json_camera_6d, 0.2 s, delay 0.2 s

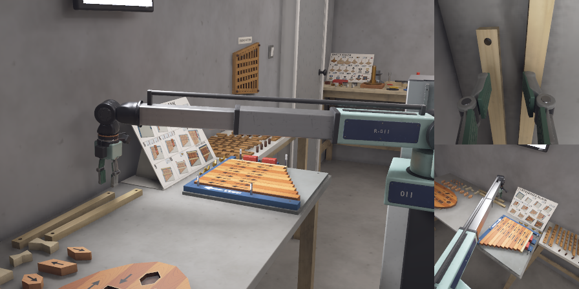R -352 117 1514, -7 95 29, 90 18 -39, 36. Base. Camera 1440, 0 -97 -26
{"arm": {"position": [-0.352, 0.117, 1.514], "rotation": [0.421, -0.238, 0.875, 0.905, 0.181, -0.385], "gripper": 0.036}, "base": [0.000, 0.000, 0.000]}

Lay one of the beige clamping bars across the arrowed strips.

{"arm": {"position": [-0.388, 0.137, 1.497], "rotation": [0.421, -0.235, 0.876, 0.904, 0.193, -0.382], "gripper": 0.036}, "base": [0.000, 0.000, 0.000]}
